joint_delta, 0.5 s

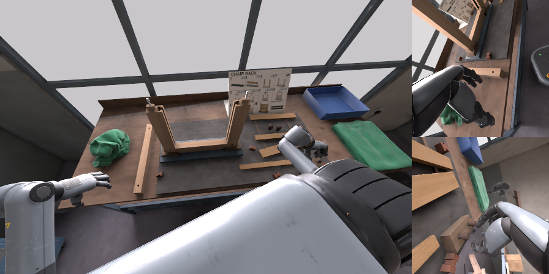R joints -27 39 9 92 -9 -95 75, 178 -667 101, -56 -12 -82, -2 -99 16, 18, tips 17 22 123, 26 70 125, 6 44 75, -13 40 67. L joints -13 26 6 129 47 -92 -51, 407 317 176, 3 22 -97, -48 86 18, 80, tips 17 1 123, 28 -94 125, 6 -95 125, -17 -95 121. Torso joints 798. Base. Head -24 55. Camera 116 -29 742, 52 -23 -82, -41 -91 0

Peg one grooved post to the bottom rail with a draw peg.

R516487478455486529522501t500500500i500500500m500500500r500500499 L500500500500500500500501t500500500i500500500m500500500r500500500 B500500500
